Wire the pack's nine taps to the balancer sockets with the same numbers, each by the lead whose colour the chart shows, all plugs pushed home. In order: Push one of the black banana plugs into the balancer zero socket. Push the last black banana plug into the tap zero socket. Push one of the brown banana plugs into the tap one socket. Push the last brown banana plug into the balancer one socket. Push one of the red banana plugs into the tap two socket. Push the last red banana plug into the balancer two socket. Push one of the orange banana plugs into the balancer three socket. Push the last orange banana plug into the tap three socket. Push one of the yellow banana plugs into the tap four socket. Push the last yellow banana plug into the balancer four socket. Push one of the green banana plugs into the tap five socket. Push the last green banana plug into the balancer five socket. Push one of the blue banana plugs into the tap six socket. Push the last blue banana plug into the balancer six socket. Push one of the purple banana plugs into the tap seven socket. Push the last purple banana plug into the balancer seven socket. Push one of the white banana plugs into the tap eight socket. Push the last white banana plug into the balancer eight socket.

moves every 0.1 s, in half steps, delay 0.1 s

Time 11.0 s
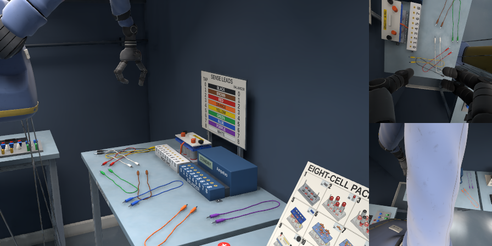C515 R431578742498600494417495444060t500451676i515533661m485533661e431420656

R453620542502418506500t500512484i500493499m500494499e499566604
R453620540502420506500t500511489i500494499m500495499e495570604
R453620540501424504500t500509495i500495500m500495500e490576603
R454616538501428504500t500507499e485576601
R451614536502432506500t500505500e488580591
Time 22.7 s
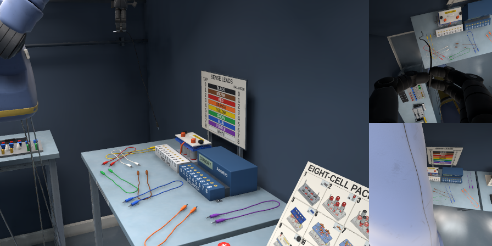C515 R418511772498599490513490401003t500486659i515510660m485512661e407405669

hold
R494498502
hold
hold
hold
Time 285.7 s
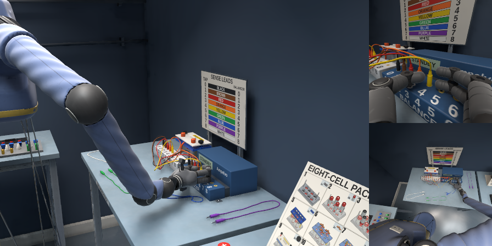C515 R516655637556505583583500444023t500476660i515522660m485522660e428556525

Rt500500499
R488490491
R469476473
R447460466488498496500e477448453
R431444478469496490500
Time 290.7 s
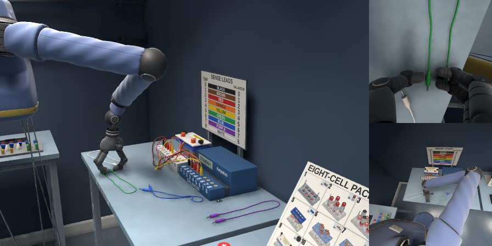C515 R409673682489599497418489444023t500477658i515522660m485522660e469538604

hold
hold
hold
R496500501
R496502501
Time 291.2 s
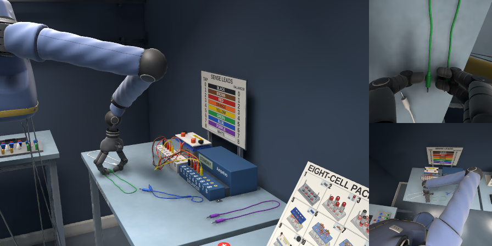C515 R409673682489599497417490444023t500477658i515522660m485522660e469538603

hold
hold
Rt500500501
Rt500505501i500495500m500496501
R498498501
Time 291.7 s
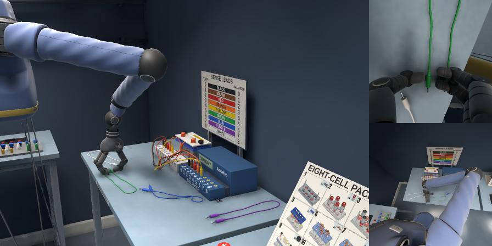C515 R409673682489599497418490444022t500477658i515522660m485521660e469538603

Rt500504500i500495500m500495500
Rt500503500i500495500m500495500
R496498501t500503500i500495500m500495500
Rt500503500i500495500m500495500
Rt500504500i500495500m500495500
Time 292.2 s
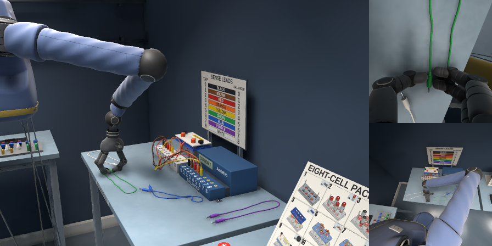C515 R409673682489599497417490444009t500483659i515515660m485514660e469538603

Rt500504500i500495500m500498500
Rt500499500i500495500m500501500
Rt500503498i500497498m500496498
R498498501
hold
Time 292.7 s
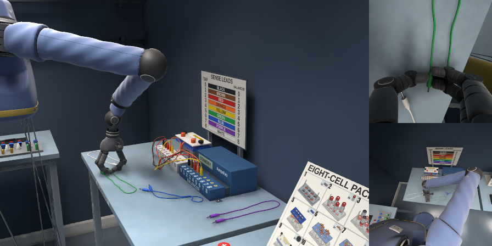C515 R409673682489599497417490444004t500484659i515509661m485512660e469538603

R499482503
R500452506t500504498i500497499
R507424513498510501500m500496499e509444497
R516410520497526499500t500505497i500497498m500495498
R527404527493546498500i500496498
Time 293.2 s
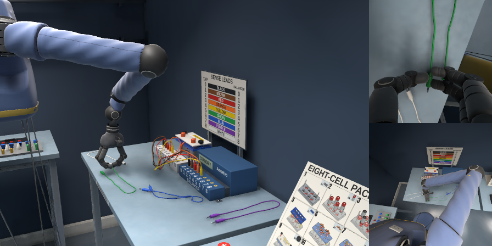C515 R410665683489599498416490447003t500485659i515510660m485511660e470532603

R537400533491564499500t500506497
R547404536493576498500t500507496m500494497e503438490
R553416534496582495500i500495497e502446476
R551432529501584496500t500508496m500493497e497466463
R546448522507584495500i500494497e494480447
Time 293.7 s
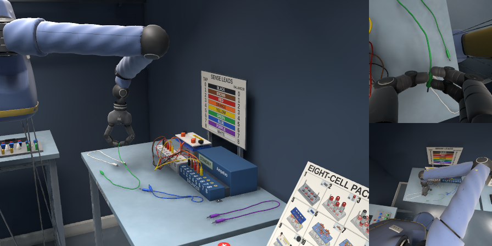C515 R421641691490600500400490501003t500485659i515509660m485511660e471516601

R543458519515584495500
R540464516520584495500t500509495i500493497m500492496
R536468512523582498500
R536472512525582499500t500510494i500492496m500491495e480516414
R536476512529580503500e476520409
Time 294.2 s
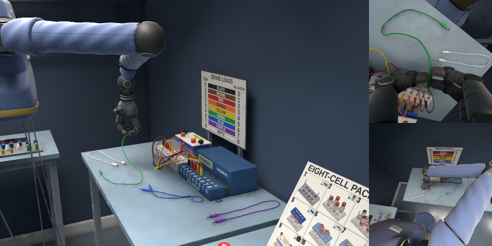C515 R433630696499599517428487568002t500486659i515509660m485511661e469515585

R536478511532580508500t500511493i500492495m500490495e469526401
R535482509536578511500e463538392
R534484507539576514500t500512492i500491494m500489494e457540392
R534486505542574517500e450544390
R536486506545572520500
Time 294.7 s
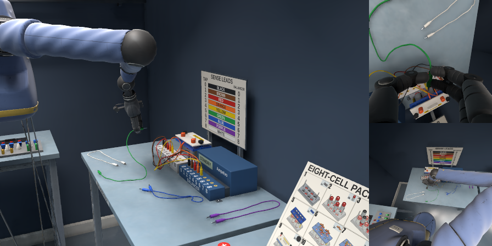C515 R445624699514589543498457590002t500486659i515509660m485511661e459523558

R536488506547568524500t500514492i500490494m500488494
R537492508550566527500
R536492506553562530500t500514491i500489494m500487493e432552405
R536494506556560533500e434548411
R538496505559556534500t500515490i500488493m500486492
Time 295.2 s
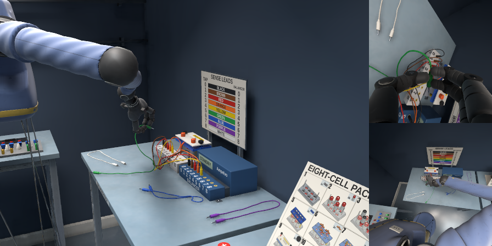C515 R455622701527572565557434549002t500486659i515509660m485511661e445535537

R540498505562552535500
R541500502563546539500
R542502504565542540500e456554467
R544506505568536542500e464558483
R549512506570532541500e471568496
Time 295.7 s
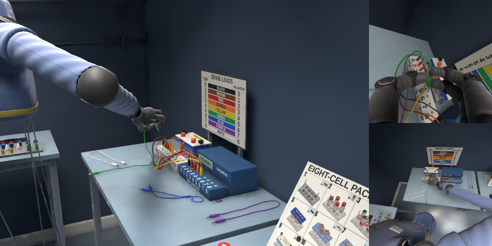C515 R466621702537547580586449490002t500486659i515509660m485511661e436546528

R558522507571526538500e477582513
R567536508573520533500e482598534
R565554509559514521500e489596546
R551576505533508509500e493580547
R529584504e495562540
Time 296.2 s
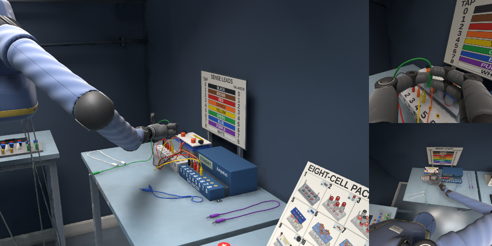C515 R482628704544510589590497456001t500486659i515509660m485511661e431565533

R506580500e492552531
R494558500e492536520
R491528499
R496504501
hold
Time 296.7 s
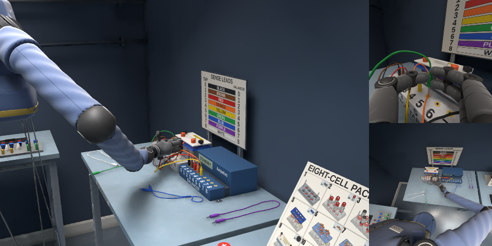C515 R486645704546505589589500454001t500486659i515509660m485511661e430576540

hold
hold
hold
R491500510
R485506516
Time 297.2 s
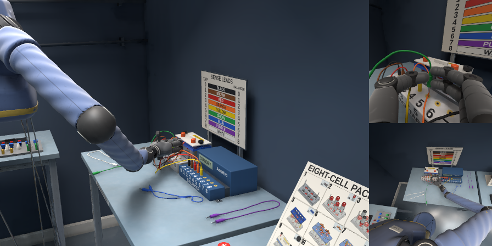C515 R486645704546506589589500454001t500486659i515509660m485511661e430577541

R482512515
R484514508
R489514504
R496514501
R507508495
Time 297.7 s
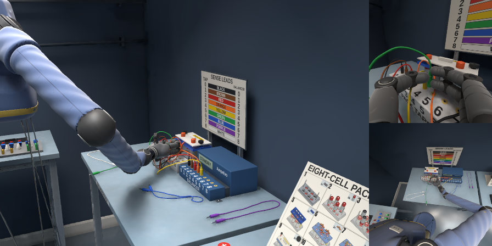C515 R483648707546506589589500454001t500486659i515509660m485511661e429580543

R513502493
R516498492
R517498494
R508500499
R498500507
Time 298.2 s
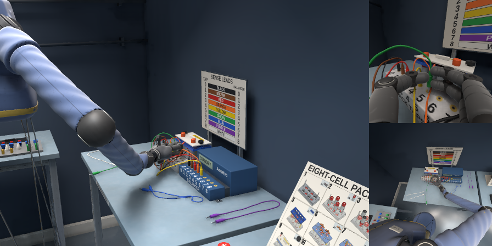C515 R487650705546506589589500454001t500486659i515509660m485511661e429580543

R495502510e505502509
R499504509
R500506506
R497506503
hold
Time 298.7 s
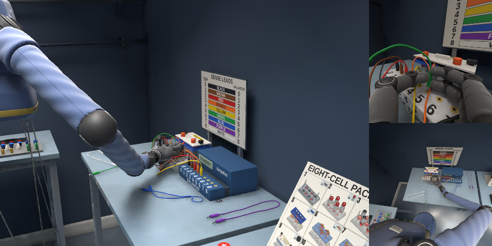C515 R487651707546506589589500454002t500486659i515509660m485511661e430581545

hold
hold
R496502499
R496506499
R496508499
R496510499
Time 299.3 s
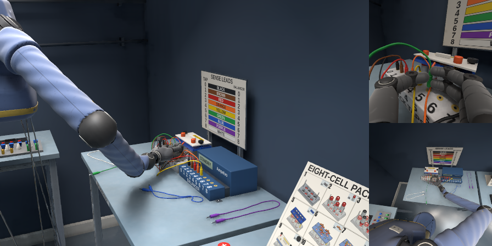C515 R487652707546505589589500454001t500486659i515509660m485511661e430582545

Rt500510493i500494495m500492494
Rt500499497i500505498m500502497
Rt500492500i500512500m500510499
Rt500490501i500513500m500511499
Rt500490501i500510501m500510501
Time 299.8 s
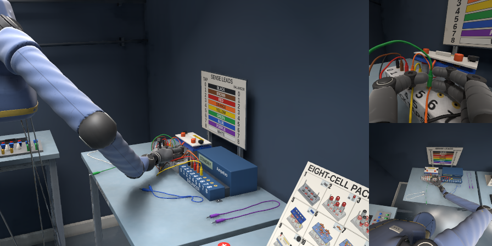C515 R487654706546506589589500454016t500480659i515518660m485518659e430582545

Rt500493500i500504500m500507500
Rm500504501
hold
hold
R496496499t500501500
R493494492m500499500
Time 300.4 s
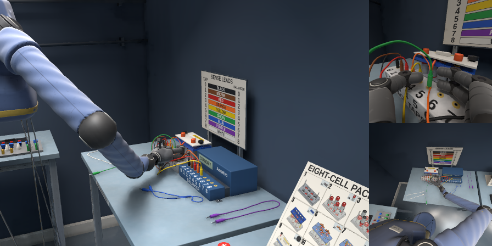C515 R487654706546506589589500454027t500474658i515522660m485525660e430582545

R485494488t500502500
R474498499t500502500m500498499
R464502511t500502500
R471504513m500498500
R487506507e503506508
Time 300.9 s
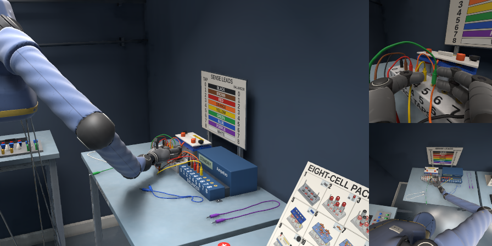C515 R481654706546506589589500454024t500476658i515522660m485523660e428583544

R497506503
R499506503m500499500
R504502499m500499500
R509500497m500499500
R513500495
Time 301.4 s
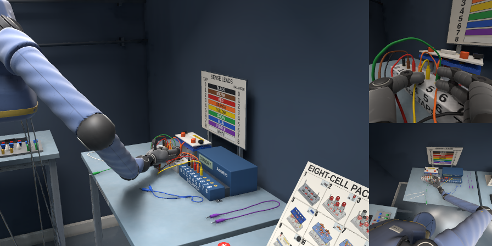C515 R481655706546506589589499454022t500477658i515522660m485521660e429584545

R513500495
R513500495
R513500495m500502501
R515500495m500503501
R515498495
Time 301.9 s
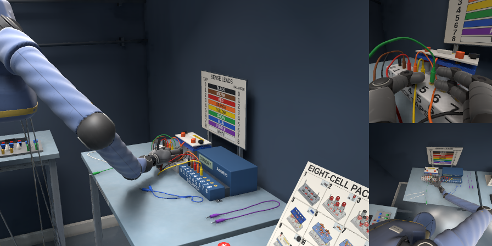C515 R485655705546506588589499454022t500477658i515522660m485520660e429583545

R509490497
R501480497m500502500
R492476501
R487478500
R492486507
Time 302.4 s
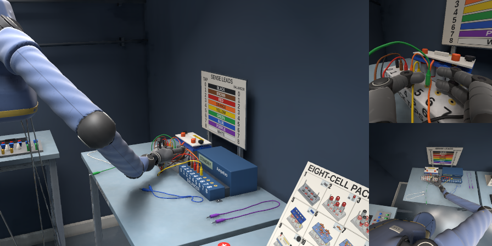C515 R486652704546506588589500454023t500477658i515522660m485522660e429581543

R500492513e508498510
R502496512
Rm500499500
hold
hold
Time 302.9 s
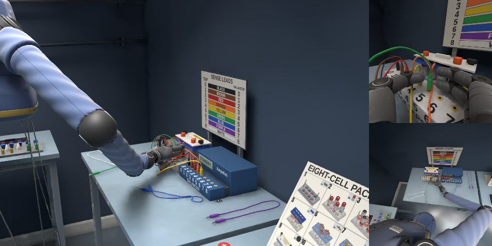C515 R487651706546506589589500454023t500477658i515522660m485523660e430581544

R496496501t500503500i500497500m500497500
R497496503t500503499i500498499m500498499
Rt500503500i500497500m500497500
Rt500504501i500496501m500495500
Rt500503501i500496501
Rt500503500i500495500m500495500
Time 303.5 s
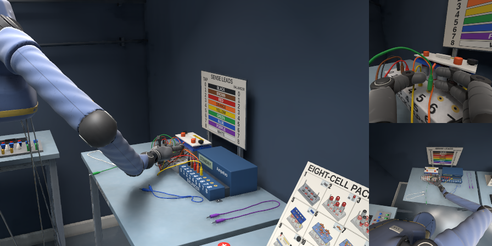C515 R486651706546506589589500454016t500480658i515519660m485518660e430581544

Rt500504500i500495500m500495500
Ri500495500m500495500
Rt500504500i500495500m500495500
Rt500504500i500495500m500495500
Rt500499500i500495500m500499500
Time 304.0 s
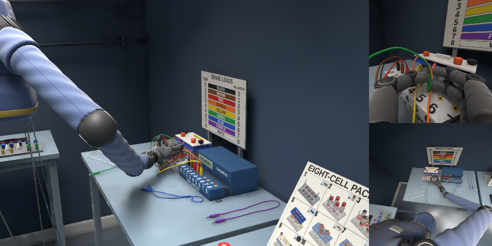C515 R486651706546506589589500454004t500485659i515512660m485512660e430581544

Ri500495500m500500499
Ri500495500
Rt500503499i500499499m500498499
Rt500509496i500496497m500493497
Rt500514492i500492494m500488494
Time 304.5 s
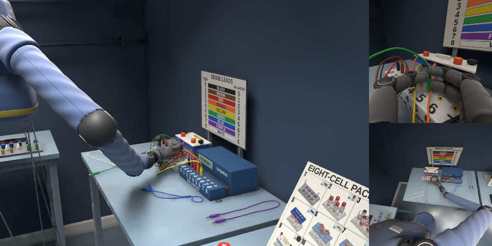C515 R486651706546506589589500454001t500485659i515505660m485511660e430581544

Rt500516490i500489493m500485492
hold
Rt500515491i500494497m500483491
Ri500494497m500482490
hold
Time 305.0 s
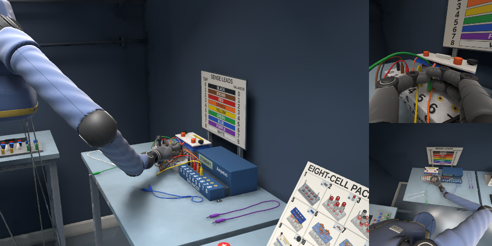C515 R486651706546506589589500454000t500489658i515500656m485513662e430581544

hold
hold
R497502503
R498506505
R497512503
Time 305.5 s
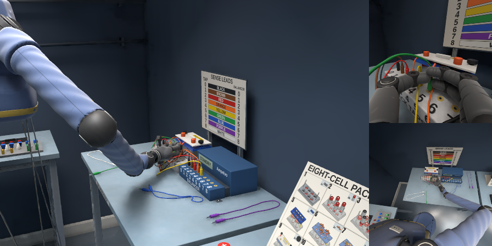C515 R486651706546506589589500454000t500489658i515500657m485513663e430581545

R496518501
R496522501
R496526501
R498524501
R498516501
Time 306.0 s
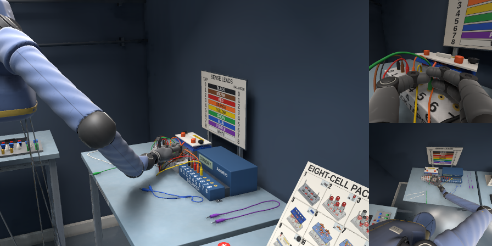C515 R486653707546505589589499454000t500489658i515500657m485513662e430583545

hold
hold
R498510501
R498502501i500494496m500483490
R497500499t500509493i500500498m500488492
R497496499t500497498i500512502m500499496
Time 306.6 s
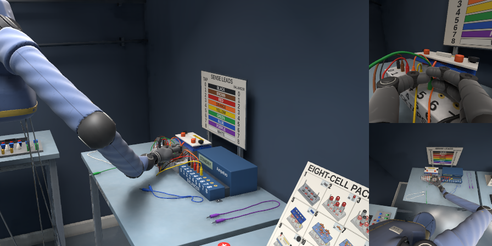C515 R486653706546506589589500454000t500489658i515500657m485513663e430582545

R497494499t500489501i500515502m500507497
R496492501t500487502m500509498
Rt500489501i500513502m500510500
R496494501t500496500m500507500
Rm500505500
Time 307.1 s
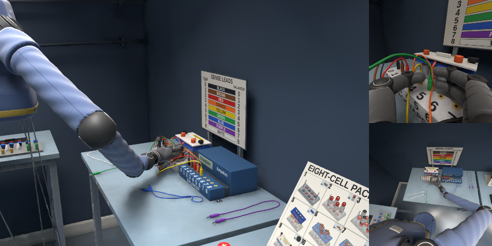C515 R486653706546506589589500454018t500477659i515515659m485521660e430582544

Rt500501500
Rm500501501
R495496498
R481484477m500499501e496482478
R465470455497498499500m500498500e491462452
